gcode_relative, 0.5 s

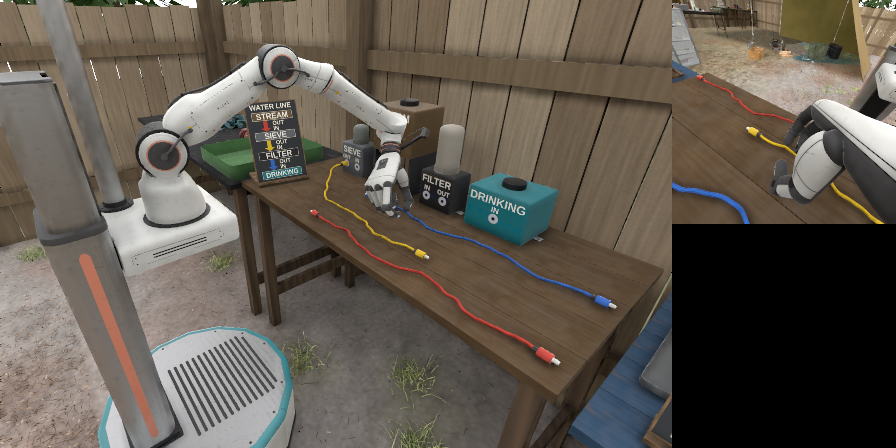R 618 -318 73, 11 -43 -89, -97 -23 -1, 16, tips 24 40 155, 25 94 156, 9 61 105, -14 57 93, -30 55 85. Base. Camera -156 -961 579, 55 69 -48, 78 -63 -1

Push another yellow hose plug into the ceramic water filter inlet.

G91 G1 X-37.5 Y-80.8 Z-23.3 A-4.3 B-0.8 C-10.7 S16.3
